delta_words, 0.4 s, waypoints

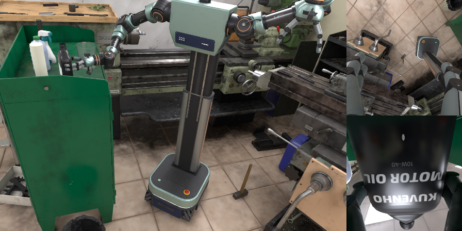R -526 568 1309, -87 0 -49, 49 0 -87, 110, tips 0 -64 146, 12 63 147, -12 63 147. L 512 259 981, 0 100 0, -90 0 44, 126, tips 0 75 145, 12 -74 147, -12 -74 147. Camera 1776, 5 54 84, 100 -10 0

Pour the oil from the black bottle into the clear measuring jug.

R up 4 close 15t500533502i500472502m500472502 L down 1 tipaway 0
